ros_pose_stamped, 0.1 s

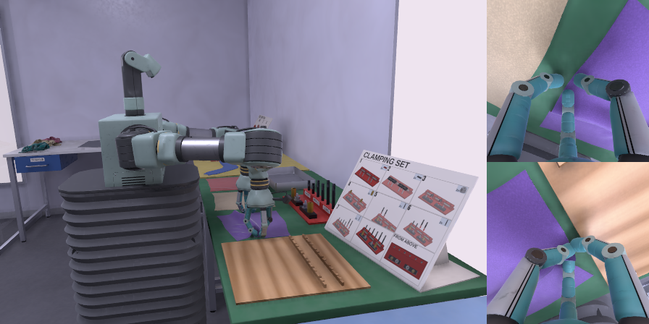R 411 -160 16, 0 -12 -99, -87 -49 6, 6, tips 0 3 143, 10 6 144, -15 10 143. L 411 81 18, 0 12 -99, 86 -50 -6, 16, tips 0 17 146, 13 -8 146, -14 -8 147. Base. Camera 174 -1238 486, 16 97 -20, 98 -17 -3
right_pose: {position: {x: 0.4107, y: -0.1600, z: 0.0158}, orientation: {x: 0.864, y: -0.500, z: 0.030, w: 0.052}}
right_gripper: {position: 0.0063}
right_thumb: {thumb_x: 0.0000, thumb_y: 0.0031, thumb_z: 0.1431}
right_index: {index_x: 0.0104, index_y: 0.0064, index_z: 0.1438}
right_middle: {middle_x: -0.0152, middle_y: 0.0101, middle_z: 0.1434}
left_pose: {position: {x: 0.4110, y: 0.0812, z: 0.0183}, orientation: {x: -0.865, y: -0.498, z: -0.031, w: 0.054}}
left_gripper: {position: 0.0164}
left_thumb: {thumb_x: 0.0000, thumb_y: 0.0174, thumb_z: 0.1464}
left_index: {index_x: 0.0130, index_y: -0.0075, index_z: 0.1463}
left_middle: {middle_x: -0.0141, middle_y: -0.0078, middle_z: 0.1470}
base: {forward: 0.0000, left: 0.0000, turn_left: 0.000}

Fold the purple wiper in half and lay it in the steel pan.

right_pose: {position: {x: 0.4115, y: -0.1593, z: 0.0210}, orientation: {x: 0.864, y: -0.500, z: 0.030, w: 0.052}}
right_gripper: {position: 0.0000}
right_thumb: {thumb_x: 0.0000, thumb_y: 0.0051, thumb_z: 0.1421}
right_index: {index_x: 0.0059, index_y: 0.0034, index_z: 0.1418}
right_middle: {middle_x: -0.0127, middle_y: 0.0071, middle_z: 0.1424}
left_pose: {position: {x: 0.4111, y: 0.0805, z: 0.0251}, orientation: {x: -0.865, y: -0.498, z: -0.031, w: 0.054}}
left_gripper: {position: 0.0278}
left_thumb: {thumb_x: 0.0000, thumb_y: 0.0254, thumb_z: 0.1465}
left_index: {index_x: 0.0213, index_y: -0.0124, index_z: 0.1468}
left_middle: {middle_x: -0.0216, middle_y: -0.0128, middle_z: 0.1465}
base: {forward: 0.0000, left: 0.0001, turn_left: 0.000}
